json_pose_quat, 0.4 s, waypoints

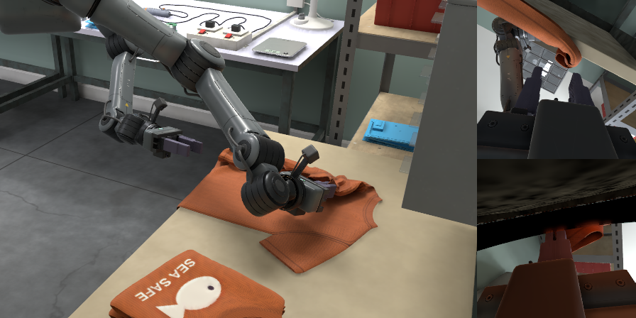R 532 -567 791, 86 39 -33, -41 91 0, 3. L 313 -269 767, 57 -82 5, 80 55 -22, 40. Base. Camera 25 -1396 1366, 30 83 -47, 95 -32 4
{"right": {"position": [0.532, -0.567, 0.791], "rotation": [0.565, -0.173, 0.798, 0.123], "gripper": 0.003}, "left": {"position": [0.313, -0.269, 0.767], "rotation": [0.602, 0.247, 0.642, -0.405], "gripper": 0.040}, "base": [0.000, 0.000, 0.000]}

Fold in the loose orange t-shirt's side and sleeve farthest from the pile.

{"right": {"position": [0.517, -0.583, 0.782], "rotation": [0.574, -0.167, 0.792, 0.124], "gripper": 0.001}}
